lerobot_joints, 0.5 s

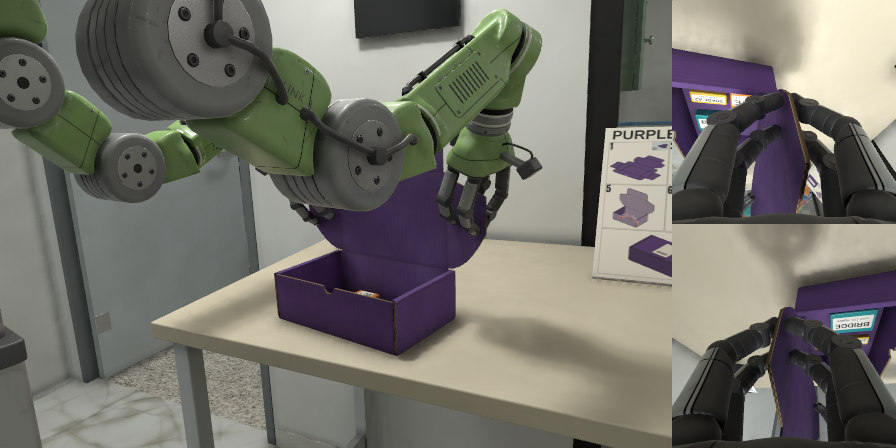R joints 4 -12 59 69 64 -127 -121, 543 -148 167, 23 30 -93, -96 24 -16, 0, tips 18 -8 147, 18 8 147, -18 12 147, -18 -11 146. L joints 3 -7 44 80 65 -129 -118, 538 147 150, 24 -30 -93, 95 25 16, 1, tips 18 8 148, 18 -8 147, -18 -9 148, -18 8 147. Torso joints 774. Base. Camera -168 -534 352, 72 66 -22, 67 -74 -6
{"right_j1.pos": 3.8, "right_j2.pos": -12.4, "right_j3.pos": 58.5, "right_j4.pos": 68.7, "right_j5.pos": 63.6, "right_j6.pos": -126.5, "right_j7.pos": -120.9, "right_grip.pos": 0, "right_thumb_x.pos": 18.3, "right_thumb_y.pos": -8.3, "right_thumb_z.pos": 147.4, "right_index_x.pos": 18.4, "right_index_y.pos": 8.2, "right_index_z.pos": 146.8, "right_middle_x.pos": -18.4, "right_middle_y.pos": 11.7, "right_middle_z.pos": 146.5, "right_ring_x.pos": -18.4, "right_ring_y.pos": -10.7, "right_ring_z.pos": 146.3, "left_j1.pos": 3.4, "left_j2.pos": -7.4, "left_j3.pos": 43.8, "left_j4.pos": 80.2, "left_j5.pos": 64.5, "left_j6.pos": -128.5, "left_j7.pos": -117.9, "left_grip.pos": 1, "left_thumb_x.pos": 18.4, "left_thumb_y.pos": 8.5, "left_thumb_z.pos": 147.6, "left_index_x.pos": 18.4, "left_index_y.pos": -8.2, "left_index_z.pos": 147.1, "left_middle_x.pos": -18.4, "left_middle_y.pos": -8.7, "left_middle_z.pos": 147.9, "left_ring_x.pos": -18.4, "left_ring_y.pos": 8.2, "left_ring_z.pos": 147.4, "t1.pos": 773.6, "forward.pos": 0.0, "left.pos": 0.0, "turn_left.pos": 0.0}

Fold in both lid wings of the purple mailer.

{"right_j1.pos": -1.6, "right_j2.pos": -23.4, "right_j3.pos": 64.1, "right_j4.pos": 74.8, "right_j5.pos": 51.5, "right_j6.pos": -118.4, "right_j7.pos": -87.4, "right_grip.pos": 0, "right_thumb_x.pos": 18.6, "right_thumb_y.pos": -1.1, "right_thumb_z.pos": 143.8, "right_index_x.pos": 18.4, "right_index_y.pos": -1.8, "right_index_z.pos": 141.7, "right_middle_x.pos": -18.4, "right_middle_y.pos": 0.3, "right_middle_z.pos": 142.1, "right_ring_x.pos": -18.4, "right_ring_y.pos": 1.5, "right_ring_z.pos": 142.4, "left_j1.pos": -2.2, "left_j2.pos": -17.0, "left_j3.pos": 48.9, "left_j4.pos": 85.6, "left_j5.pos": 52.5, "left_j6.pos": -121.1, "left_j7.pos": -84.2, "left_grip.pos": 0, "left_thumb_x.pos": 18.4, "left_thumb_y.pos": -11.3, "left_thumb_z.pos": 135.8, "left_index_x.pos": 18.4, "left_index_y.pos": 18.6, "left_index_z.pos": 131.4, "left_middle_x.pos": -18.4, "left_middle_y.pos": 22.3, "left_middle_z.pos": 127.6, "left_ring_x.pos": -18.4, "left_ring_y.pos": -19.4, "left_ring_z.pos": 130.8, "t1.pos": 773.6, "forward.pos": 0.2, "left.pos": 0.0, "turn_left.pos": 0.0}
